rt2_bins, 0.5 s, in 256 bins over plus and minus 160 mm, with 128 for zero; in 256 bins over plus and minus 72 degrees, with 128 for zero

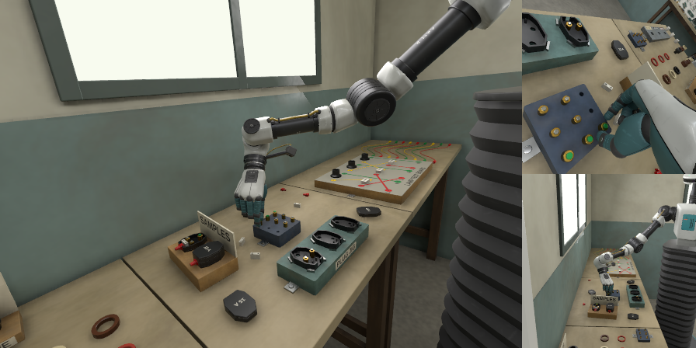R 496 -388 51, 0 0 -100, 50 87 0, 9, tips 15 30 124, 15 64 125, 6 43 74, -10 41 66, -22 39 60. Base. Camera 639 215 375, -25 -92 -30, -95 28 -9

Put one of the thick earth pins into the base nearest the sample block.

0 128 128 128 128 128 128 250 128 129 128 129 123 128 128 128 128 128 128 128 128 128 128 128 128 128
